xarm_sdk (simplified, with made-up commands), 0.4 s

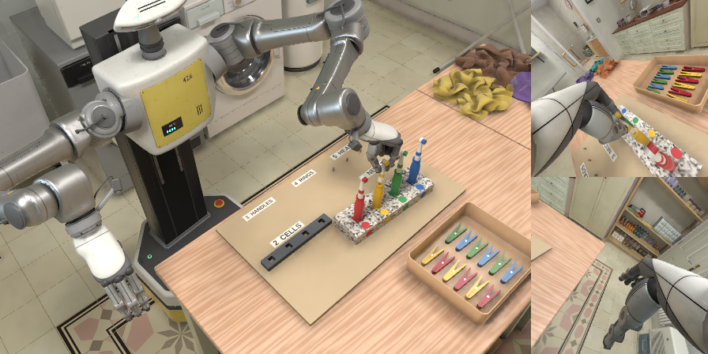R 553 -454 249, 0 0 -100, 98 -17 0, 104, tips 9 -10 133, 25 112 135, 7 113 135, -11 113 131. L 707 188 197, 5 0 -100, -52 -85 -3, 0, tips 17 -41 134, 18 -62 135, 7 -49 67, -11 -47 60. Base. Camera 1128 -572 1076, -51 45 -73, 70 71 -6
right.set_servo_cartesian([552.8, -454.0, 249.0, -179.9, -0.2, 80.0])
right.set_gripper_position(850)
right.move_thumb(8.8, -10.0, 133.1)
right.move_index(24.9, 112.3, 134.9)
right.move_middle(6.5, 112.7, 135.3)
right.move_ring(-11.4, 113.1, 131.3)
left.set_servo_cartesian([706.7, 188.0, 196.8, -178.2, -2.5, -31.5])
left.set_gripper_position(0)
left.move_thumb(17.0, -41.1, 133.8)
left.move_index(18.1, -61.7, 135.2)
left.move_middle(7.3, -48.8, 67.4)
left.move_ring(-10.9, -46.8, 60.2)
base.move(0.0, 0.0, 0.0)

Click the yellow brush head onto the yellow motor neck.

right.set_servo_cartesian([553.1, -453.9, 249.0, -179.8, -0.2, 80.0])
left.set_servo_cartesian([706.1, 188.0, 187.5, -177.9, -1.7, -31.5])
left.move_thumb(23.0, -74.1, 117.8)
left.move_index(24.2, -30.2, 118.7)
left.move_middle(7.3, -48.8, 67.3)
left.move_ring(-11.6, -46.2, 59.9)
base.move(-0.1, 0.0, 0.0)
